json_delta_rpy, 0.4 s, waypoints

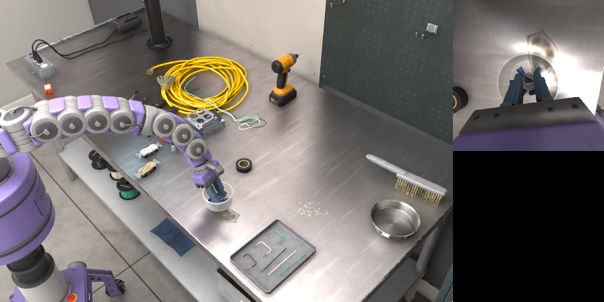R 752 -160 31, 26 -29 -92, -75 -66 0, 26. Base. Camera 589 -1196 1178, 14 73 -67, 97 -25 -7

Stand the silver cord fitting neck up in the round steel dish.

{"arm": {"position": {"x": -1.5, "y": 1.8, "z": 6.3}, "rotation": {"roll": 0.0, "pitch": 0.0, "yaw": -0.3}, "grip": 0.43}}
